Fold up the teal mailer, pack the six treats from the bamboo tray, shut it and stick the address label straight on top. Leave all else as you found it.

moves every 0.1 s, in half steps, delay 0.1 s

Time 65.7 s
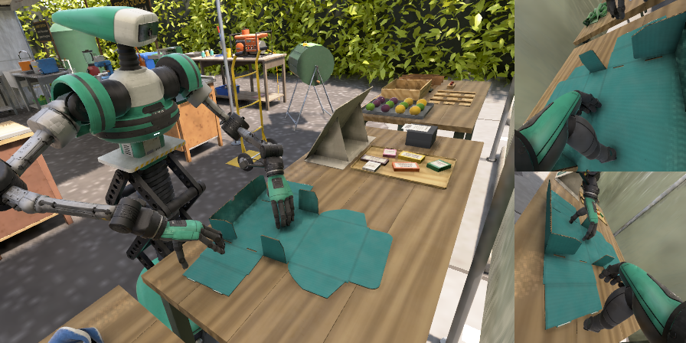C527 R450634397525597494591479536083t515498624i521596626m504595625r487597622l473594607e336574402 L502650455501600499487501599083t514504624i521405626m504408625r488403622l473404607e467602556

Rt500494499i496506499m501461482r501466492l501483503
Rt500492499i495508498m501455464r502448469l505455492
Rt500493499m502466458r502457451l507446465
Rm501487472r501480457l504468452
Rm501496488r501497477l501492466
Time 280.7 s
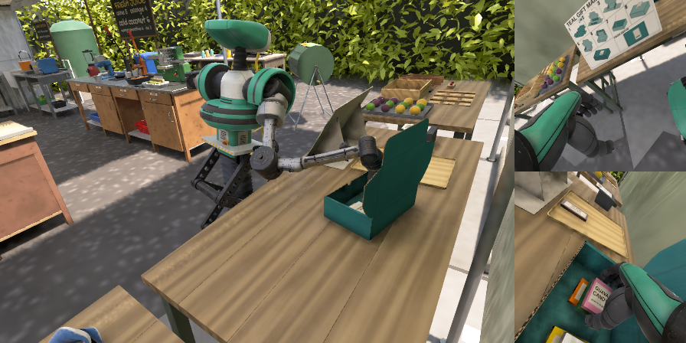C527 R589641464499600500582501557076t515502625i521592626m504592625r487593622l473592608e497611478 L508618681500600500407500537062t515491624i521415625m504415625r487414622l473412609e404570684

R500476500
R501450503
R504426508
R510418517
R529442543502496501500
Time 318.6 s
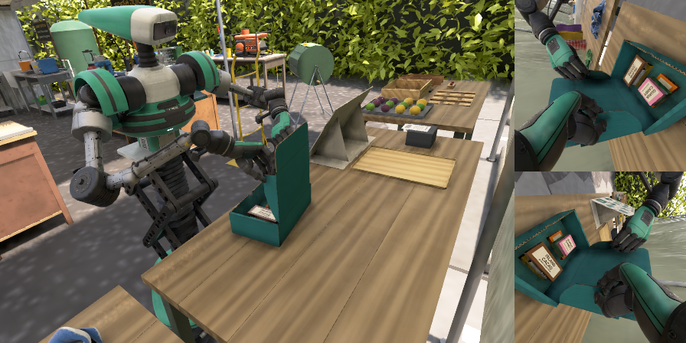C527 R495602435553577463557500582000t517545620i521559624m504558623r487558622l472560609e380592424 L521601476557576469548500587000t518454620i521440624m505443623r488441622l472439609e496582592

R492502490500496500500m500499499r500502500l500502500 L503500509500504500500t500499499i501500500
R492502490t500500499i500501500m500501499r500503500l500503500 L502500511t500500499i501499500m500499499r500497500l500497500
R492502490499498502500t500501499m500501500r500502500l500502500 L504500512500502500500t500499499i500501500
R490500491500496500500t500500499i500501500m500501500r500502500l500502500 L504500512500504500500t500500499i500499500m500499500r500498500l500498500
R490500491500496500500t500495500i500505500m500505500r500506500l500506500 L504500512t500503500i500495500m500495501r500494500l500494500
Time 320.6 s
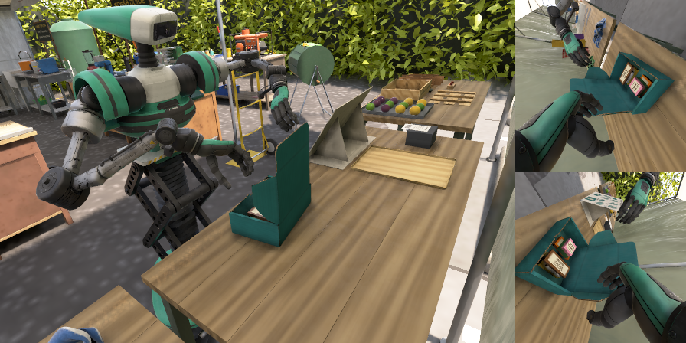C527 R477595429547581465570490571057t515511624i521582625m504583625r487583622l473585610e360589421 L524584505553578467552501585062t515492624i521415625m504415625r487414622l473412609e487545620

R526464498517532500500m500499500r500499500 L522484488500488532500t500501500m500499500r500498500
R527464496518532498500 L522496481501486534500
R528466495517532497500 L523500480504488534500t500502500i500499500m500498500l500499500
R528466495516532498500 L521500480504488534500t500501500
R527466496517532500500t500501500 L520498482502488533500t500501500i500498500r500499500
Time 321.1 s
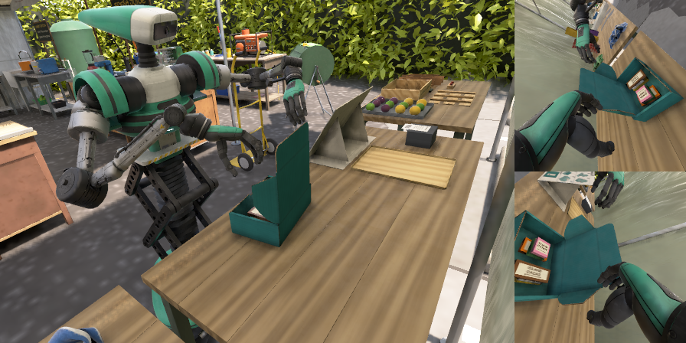C527 R484585428536587466589479541056t515511624i521582625m504582625r487583622l473585610e375590422 L530582501527592473539515591066t515494624i521413625m504413625r487412622l473410609e495566606

R526464498518532498500 L520498482501488534500t500501500
R526464498517532497500 L520498482501488534500m500499500l500498499
R527464496516532498500 L521500480502488533500t500501500
R527466496517532500500t500501500i500499500m500499500r500499500l500499500 L522500481502488533500t500502500i499499500m500498500r500499500
R527466496517532500500 L521500483501488534500
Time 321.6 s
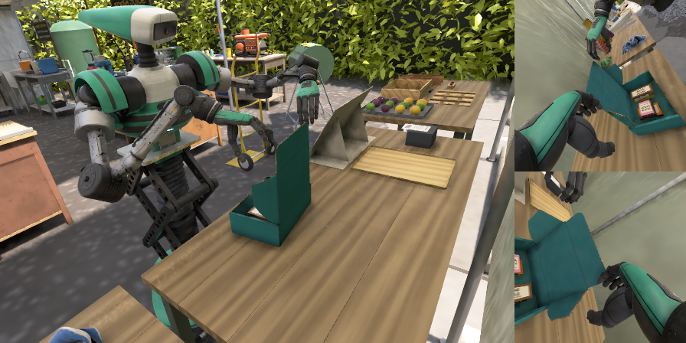C527 R491577428528591471596474512056t515512624i521582625m504582625r487583622l473584610e386589424 L534582496502597476524523594068t515494624i521412625m504412625r487412622l473412609e499570596

R525466495516532498500 L521500483501488534500i500499500r500498499l499496499
R525464495517532497500 L520502482502488533500i500499500
R525464495518532498500i500499500 L521508483502488533500t500501500i500499500m500499500l499496499
R525466495517532500500 L522522481502488533500i500499500r500499500
R527466496516532498500 L521548483502490523500
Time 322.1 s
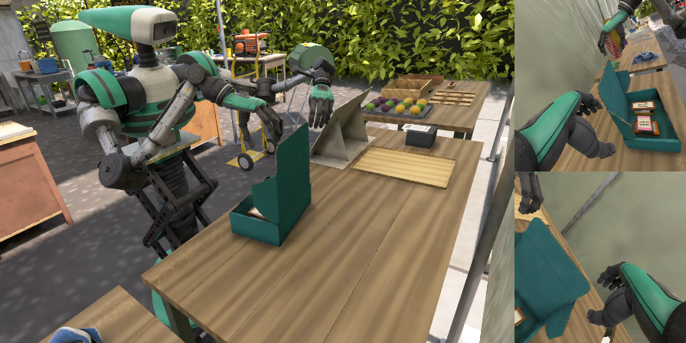C527 R497568427521595479594474478054t515512624i521581625m504581625r487582622l473583610e400584427 L539583491473593476505526596071t515496624i521410625m504410625r487409621l473408608e503573585

R527466496516532498500 L522578486501494510500
R529472503518528502500t500502500i500499500r500498500l500498500 L514574493
R535484516520524509500t500509499i500495500m500498500e548450515 L507538497
R541500532519518518500t500501500i500499500m499500500r500497500l500498499e544438513
R542518548518510524500t501511499i500494500m500496500e544436517
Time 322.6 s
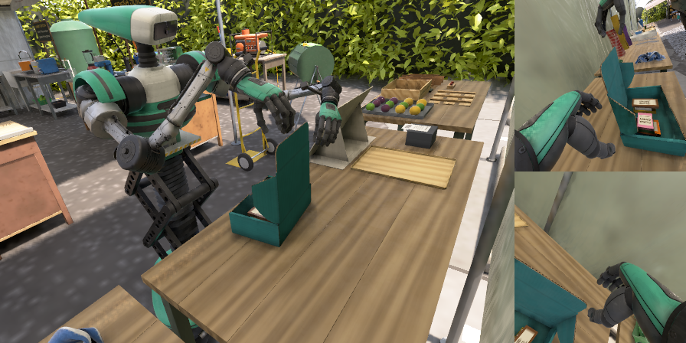C527 R507562430510599493585488449047t515517624i521578625m504580625r487580622l473581609e416570432 L542597489466591476499526597072t515496624i521410625m504410625r487409621l473408608e502577579

R533524544514504522500t500498500i501500500m500498500e535452516 L497500501
R516512523i500501500
R502502504i500502500
hold
hold
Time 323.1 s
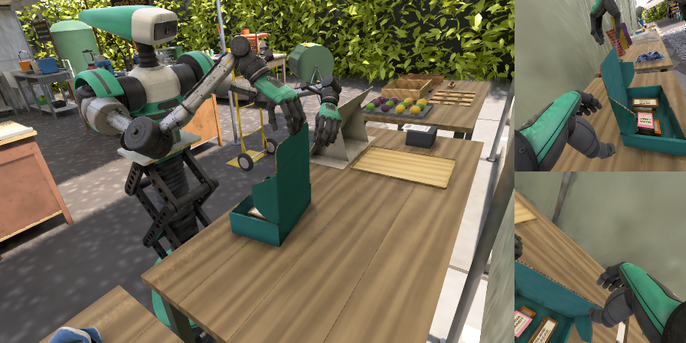C527 R511565436500600500585500447047t515516624i521578625m504578625r487579622l473581609e420564434 L542597489466591476499525597072t515496624i521410625m504410625r487409621l473408608e502578579

hold
R498508503498498499500t500502500i500498500m500498500r500497500l500497500
R494518506498496496500t500507500i500496500r500495500l500495500e483512486
R493524507498494496500t500502500i500498500r500498500l500497500e479512481
R494524506498496496500t500504500i500495500m500495500r500496500l500496500e481510485
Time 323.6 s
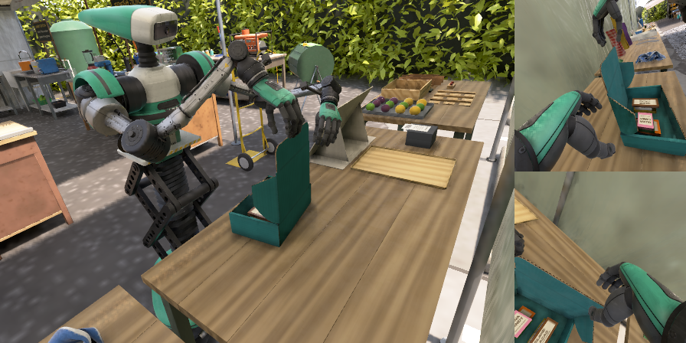C527 R510568437503600498586497449041t515520624i521575625m504576625r487575622l473577609e418566432 L542597489466591476499526597072t515496624i521410625m504410625r487409621l473408608e502577579

R496526502e485508487
R499524502t500504500i500498500m500499500r500495500l499495500e488506489
R500528500500498500500t501517496i500491498m500497499e492510494
R501524498t500503500i500498500m500497500
R500516500t501507498i500495499m500496499
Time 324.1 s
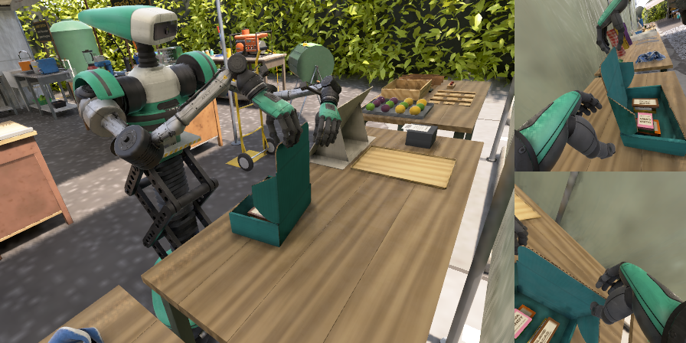C527 R510575437503600498587496450024t516530623i521567624m504571625r487570622l472572609e415568430 L542597489466591476499525597072t515496624i521410625m504410625r487409621l473408608e502578579

Rt502517495i500489498m500493499
Rt500498501i500500501m500500501
Rt500504500i500498500m500498500r500497500l500497500
Rt498489504i500505502m500500501
Rt499495502i500500501m500498500r500497500
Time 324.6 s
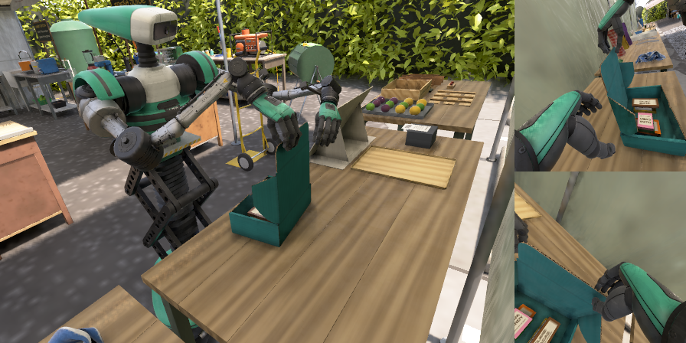C527 R510577437503600498587496451015t516535622i521563625m504567625r487568622l472570609e414569430 L542597489466591476499526597072t515496624i521410625m504410625r487409621l473408608e502577579

Rt499497501i499500500m500500501r500496500l500496500
Rt501511497i500493498m500497499r500494500l500494500
Rt500503500i500496500m500495500l500496500
Rl500497500
Rt500497501i500501500m500501500
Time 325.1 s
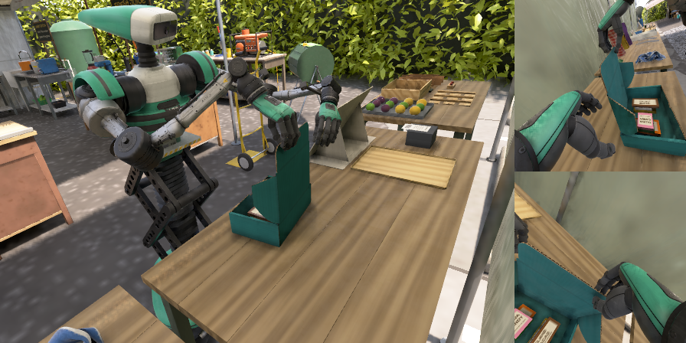C527 R510577437504600498587496451011t515536623i521560625m504563625r487561622l472564609e414569430 L542597489466591476499525597072t515496624i521410625m504410625r487409621l473408608e502577579

Rt501512497i500493498m500497499r500497500l500496500
Rt500500501i500498500m500498500l500499500
Rt499500501i500499501m500496501l500498500
Rt500498500i500501500m500501500r500497500l500497500
Rt502516494i500491497m500496498r500499500l500499500
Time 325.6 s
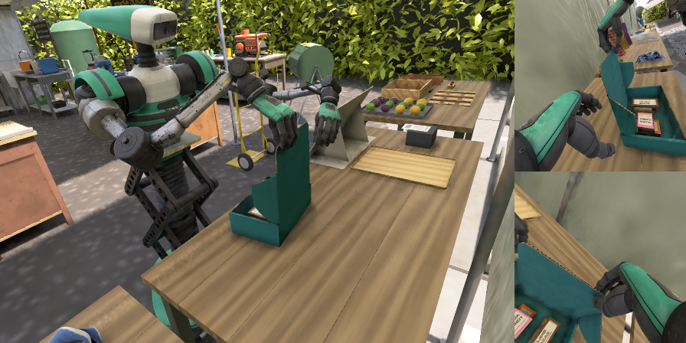C527 R510577437504600498587496451007t515537624i521557625m504559625r487558622l472561609e414569430 L542597489466591476499525597072t515496624i521410625m504410625r487409621l473408608e502577579

Rt503527488i499486494m500493497
Rt499497501i500501500m500501500r500499500l500499500
Rt500503499i499495498m500501500r500496499l500497500
Rt502513494i499489496m500497499r501495498
Rt504528485i499483493m500493497r501495498
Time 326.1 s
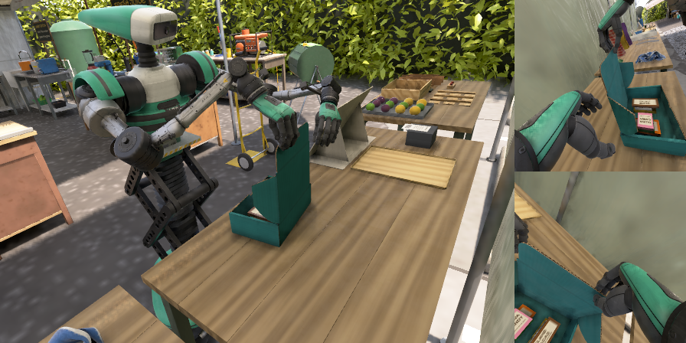C527 R510576437504600498587496451001t515541623i521556624m504558624r487556622l472558609e414569430 L542597489466591476499526597072t515496624i521410625m504410625r487409621l473408608e502577579

R498498499499500497500t505531482i499482492m501492497r501495498
R494500501493500488500t505532482i499481491m501493497l500498500
R489502505487502477500i499480490
R487504508484500470500t504531482m500492497
R486506510482500469500r500494497l501498500
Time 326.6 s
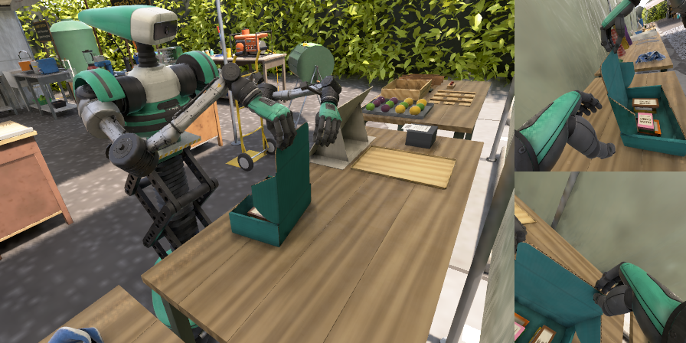C527 R509577438516598491585482451000t516544622i522555625m505556624r488556622l472556609e411572428 L542597489466591476499525597072t515496624i521410625m504410625r487409621l473408608e502577579

R487510508482500469500
R488512507484500470500
R489516505484500470500
R491520506484502470500
R491522506486502471500t504530483i498479489m500491495l502497499e459530496
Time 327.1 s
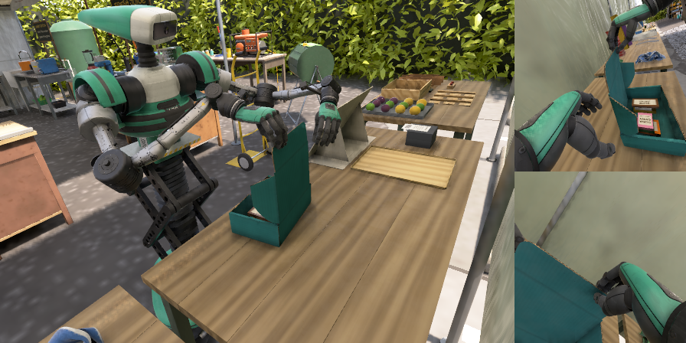C527 R507577439546585473574447458000t516545621i522556625m504556624r487557622l472556610e397583425 L542597489466591476499526597072t515496624i521410625m504410625r487409621l473408608e502577579

R492526504486500471500e458528498
R496532502486500471500
R497536501486502471500t504528484i499477489m501490495r502491496
R499540502486502471500t505529482i499479490m501490495r501493497l501497499
R500544500486500471500 L504502498
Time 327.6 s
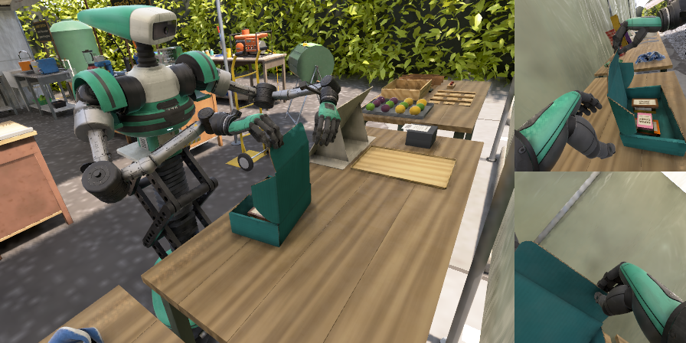C527 R505579440567563461555422470000t515546621i520557625m503558625r487559622l471557610e386591426 L542597489466591476500526597072t515496624i521410625m504410625r487409621l473408608e502577579

R501546498487500472500
R504544498487500472500e478530519
R504540498487500469500e483524518
R504538498487500469500
R504536498486500471500
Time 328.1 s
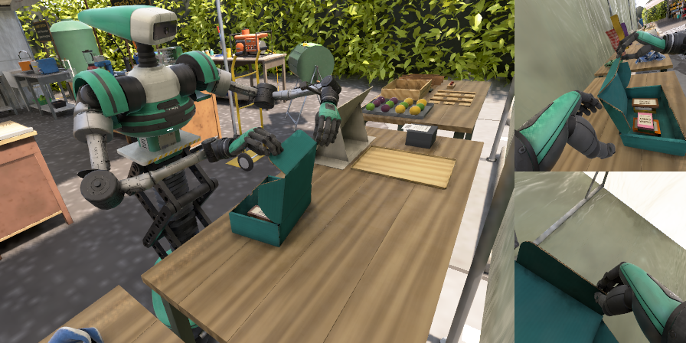C527 R505585440580538453533407482000t516546621i520557625m503557624r487558622l471556609e381597429 L542597489466591476500526597072t515496624i521410625m504410625r487409621l473408608e502578579

R504536498486500471500
R507536497487498469500
R508536496485498468500
R508534496484498470500
R509530497487498472500
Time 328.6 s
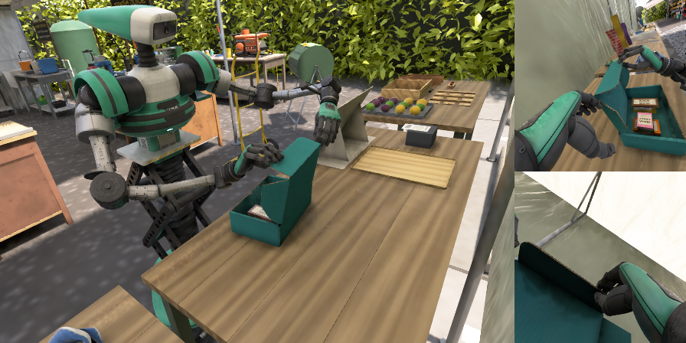C527 R506591439586506449506400498000t516546621i520557625m503557624r487558622l471555609e383601434 L542597489466591476500526597072t515496624i521410625m504410625r487409621l473408608e502577579

R507520497492498483500
hold
R503506499
hold
Rt505530482m501491496r501494498l501500500
hold
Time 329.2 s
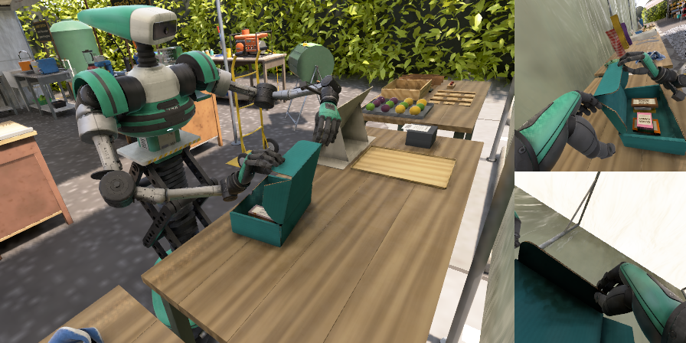C527 R507593439586494450495400504000t515546621i520557625m503557624r487558622l471555609e387601436 L542597489466591476500526597072t515496624i521410625m504410625r487409621l473408608e502577579

R503504499503498502500
R497496501508500513500
R493486503513500523500
R492480504517500528500
R492480504517500528500
R492480504517500528500e477496487
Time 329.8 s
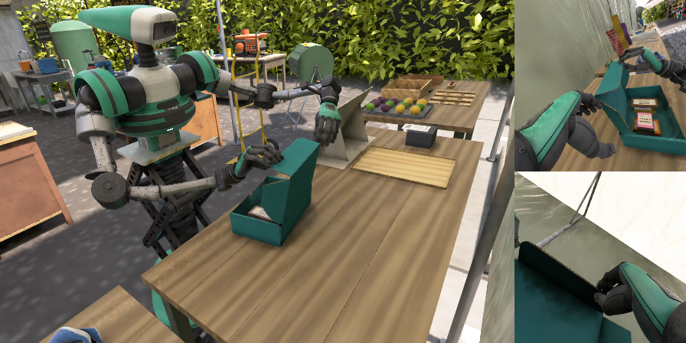C527 R505590440586513450511401494000t515545621i520557625m503557624r487558622l471555609e381602434 L542597489466591476499526597072t515496624i521410625m504410625r487409621l473408608e502577579

R492480504517500528500e485492487
R493480503517500528500t505531481
R493480503517500528500
R496482502515500527500
R496482502517500526500
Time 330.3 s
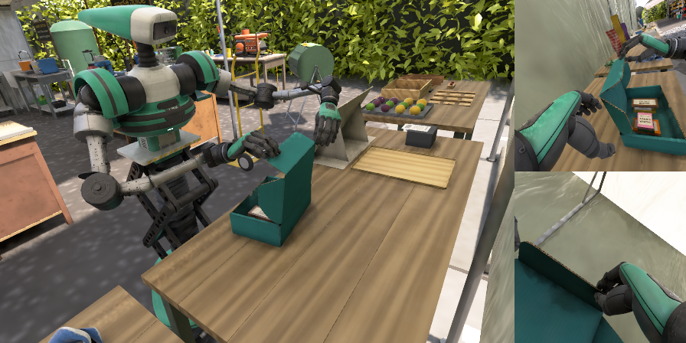C527 R503586441580539454534408481000t515545621i520557625m503557624r487558622l471555609e379600432 L542597489466591476499526597072t515496624i521410625m504410625r487409621l473408608e502577579

R496482502518500527500
R496482502515500527500t504524487i499484493m501493497r501495498
R496488502510500517500t501509496i500494498m500498499r500498499
Rt500499500i501501500m500501500r500501500l500501500
Ri501501500m500501500r500502500l500502500
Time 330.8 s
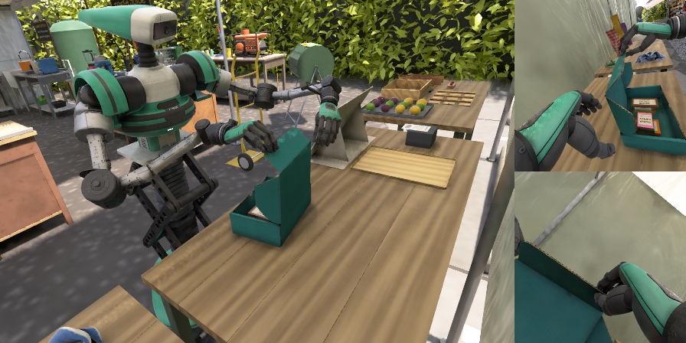C527 R501582442568561460553421470000t515544622i520557625m503558625r487558622l471555609e382596429 L542597489466591476499526597072t515496624i521410625m504410625r487409621l473408608e502577579

Rt500499500i500502500m500502500r500502500l500503500
Ri500502500m500502500r500502500l499503500
Rt500498500i500503500m500503500r500503500l499503500
Rt500492501i500504500m500504500r500504500l500508500
Rt500491502i500502500m500502500
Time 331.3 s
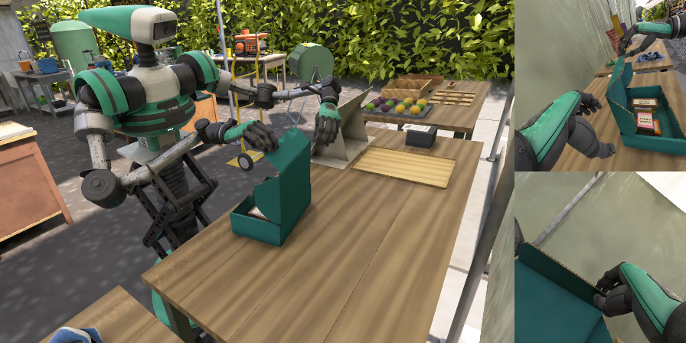C527 R501582442569561461553421469007t515540622i521562625m503562625r487562622l470560609e382596429 L542597489466591476499526597072t515496624i521410625m504410625r487409621l473408608e502577579

Rt500492502r501501499
Rt500493501i500502500m501502500r501502499l502504500
Rt500494500i500503500r500503500
Rt500496500
Rr500501500
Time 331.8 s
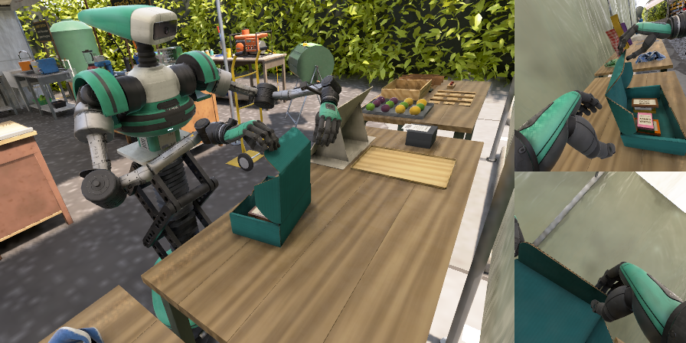C527 R501582442569561461553421469021t515529624i521565625m504565625r487566622l472567609e382596429 L542597489466591476499525597072t515496624i521410625m504410625r487409621l473408608e502577579

R496496502t500497500i500503500m500503500r500503500l500503501
R475478512t500497500m500504500l500504501e495492489
R453460519t500497500i500503500l500503500
R443456498503500507500t500496500i500504500m500504500r500503500l500504500
R444460462505500511500
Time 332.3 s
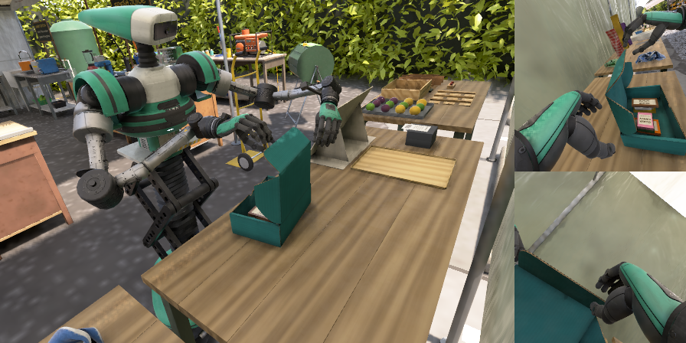C527 R495577445568562461553421469029t515525624i521569625m504569625r487569622l472571609e381595427 L542597489466591476499525597072t515496624i521410625m504410625r487409621l473408608e502578579

R450470430507500514500t500496500i500504500m500504500r500504500l500504500
R457480410509500518500t500497500e435444454
R459486403511496519500t500496500i500504500m500504500r500504500l500504500e426432455
R465492409511490519500e425432464
R481504434509480518500t500496500i500503500m500503500r500504500l500503500
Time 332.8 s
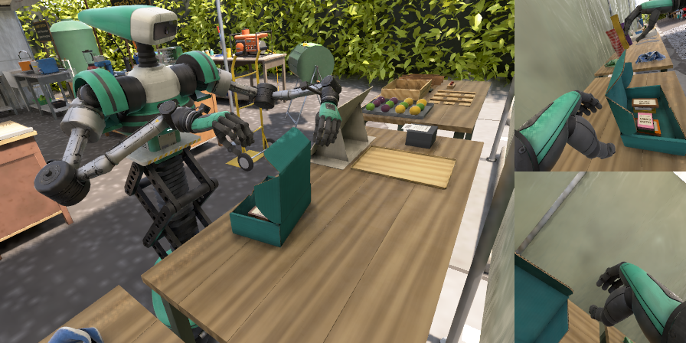C527 R481571421558576469567435465041t515519624i521575625m504575625r487575622l472578609e361579415 L542597489466591476499526597072t515496624i521410625m504410625r487409621l473408608e502578579

R500516461509472518500i500502500m500503500l500502500
R510522478509468516500t500496500i500503500m500503500r500503500l500503500
R513526487510468514500r500502500
R515526488510468514500t500497500i500503500m500503500r500503500l500503500
R517526490508466513500t500497500i500503500
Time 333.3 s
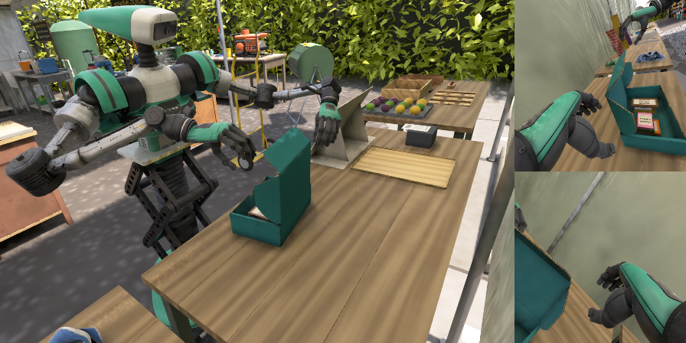C527 R483578416551585492584448482050t515515624i521579625m504579625r487579622l472582610e356570412 L542597489466591476499526597072t515496624i521410625m504410625r487409621l473408608e502578579

R517528490508466513500t500497500i500503500m500503500r500503500l500503500
R517528490510466514500
R518526491510466514500t501497500i500503500m500503500r500503500l500503500
R518526491507466514500
R517528492507466514500t500497500i500503500m500503500r500503500l500503500
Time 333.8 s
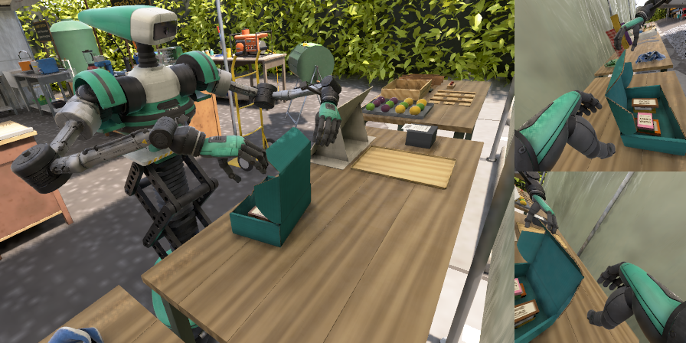C527 R486584413541591512591459504057t515511624i521583625m504583625r487583622l472586610e361569411 L542597489466591476499525597072t515496624i521410625m504410625r487409621l473408608e502578579

R516526491508466513500
R517526490508466513500t500497500i500503500m500503500r500503500l501502500
R518526491508468513500i500502500
R518526491507468514500t500497500i500503500m500503500r500503500l500502499
R518526491507468514500
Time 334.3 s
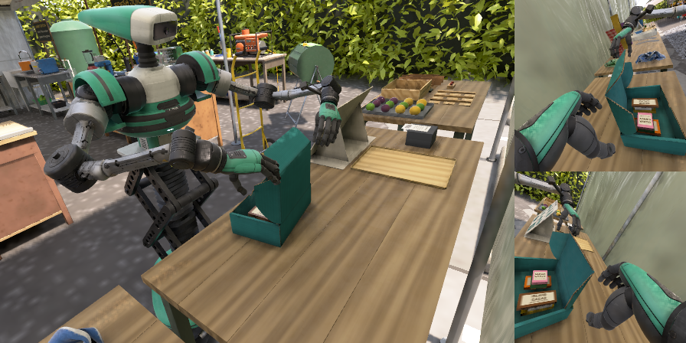C527 R491592411523593529590469530065t515507624i521586625m504587625r487587622l473589609e379571413 L542597489466591476499525597072t515496624i521410625m504410625r487409621l473408608e502578579

R519526489507468514500t500497500i500503500m500503500r500503500l500504499
R517526490508470513500
R511516495504480508500
hold
hold
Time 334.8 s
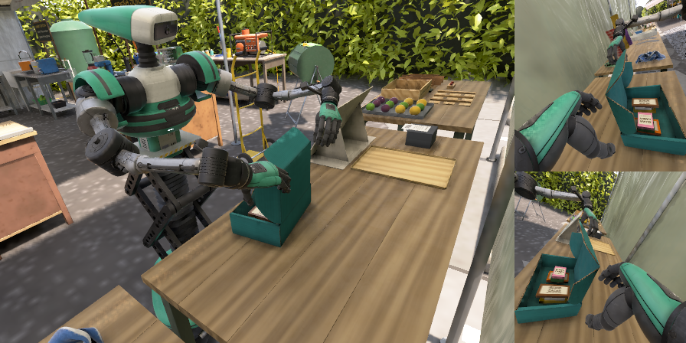C527 R494598410505592538583475550071t515504624i521590625m504590625r487590622l473591609e402565419 L543597489466591476499525597072t515496624i521410625m504410625r487409621l473408608e502578579

hold
R498500499
R502502501501502503500t500499500i500501500r500501500 L500500500501498503500t500501500i500499500
R514506505508508510500 L496506495502490511500
R525512512515514517500t500500501i500499500m500499500r500499500l499500500 L491512489504482519500i501500500
